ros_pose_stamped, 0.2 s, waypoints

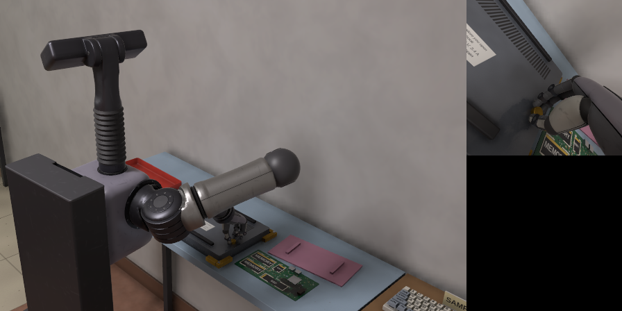R 419 -73 42, -1 1 -100, 99 -13 -1, 10, tips 13 28 104, 20 49 105, 5 51 106, -9 34 54. Base. Camera -711 -957 991, 71 56 -43, 63 -78 3
pose: {position: {x: 0.4187, y: -0.0730, z: 0.0423}, orientation: {x: -0.752, y: -0.659, z: 0.002, w: 0.006}}
gripper: {position: 0.0100}
thumb: {thumb_x: 0.0127, thumb_y: 0.0277, thumb_z: 0.1044}
index: {index_x: 0.0200, index_y: 0.0492, index_z: 0.1052}
middle: {middle_x: 0.0053, middle_y: 0.0513, middle_z: 0.1057}
ring: {ring_x: -0.0086, ring_y: 0.0339, ring_z: 0.0542}
base: {forward: 0.0000, left: 0.0000, turn_left: 0.000}

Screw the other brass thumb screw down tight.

pose: {position: {x: 0.4193, y: -0.0729, z: 0.0428}, orientation: {x: -0.918, y: -0.396, z: 0.001, w: 0.000}}
gripper: {position: 0.0000}
thumb: {thumb_x: 0.0146, thumb_y: 0.0443, thumb_z: 0.0987}
index: {index_x: 0.0181, index_y: 0.0425, index_z: 0.1025}
middle: {middle_x: 0.0051, middle_y: 0.0407, middle_z: 0.1017}
ring: {ring_x: -0.0086, ring_y: 0.0338, ring_z: 0.0518}
base: {forward: 0.0000, left: -0.0005, turn_left: 0.000}
